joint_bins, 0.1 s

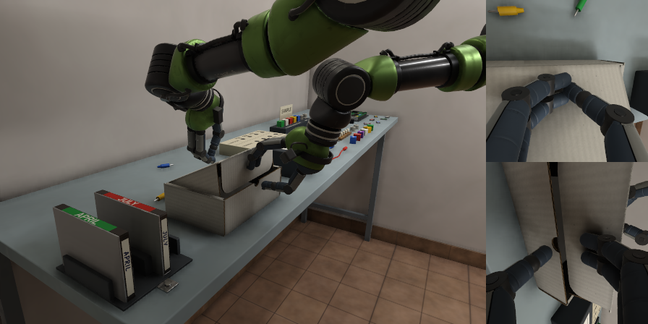R joints -42 -7 90 -11 -72 44, 470 -4 95, 82 -1 -57, 57 0 82, 31, tips 0 -25 145, 12 23 147, -12 23 147. L joints -9 20 59 63 -71 74, 605 -2 112, 19 -35 -92, -8 -94 34, 0, tips 0 4 145, 12 -4 146, -12 -4 145. Torso joints 843. Camera 171 544 315, 51 -81 -30, -84 -54 1

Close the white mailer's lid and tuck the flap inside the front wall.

127 128 126 128 130 129 68 128 128 128 128 129 127 128 128 128 128 128 128 128 128 128 0 128 128 128 128 128 128 128 128 128 128
